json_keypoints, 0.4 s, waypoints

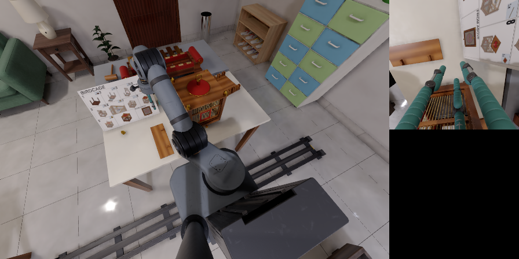R 653 137 166, 0 1 -100, 83 55 1, 46. Base. Camera 1 139 873, 45 -20 -87, -41 -91 0
{"arm": {"points": [652.6, 135.6, 285.7, 625.7, 118.4, 165.4, 680.4, 154.6, 165.9]}, "base": [0.0, 0.0, 0.000]}

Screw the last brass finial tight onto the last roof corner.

{"arm": {"points": [652.5, 137.3, 285.6, 625.6, 119.6, 165.4, 680.2, 155.8, 165.7]}, "base": [0.0, 103.5, 0.000]}
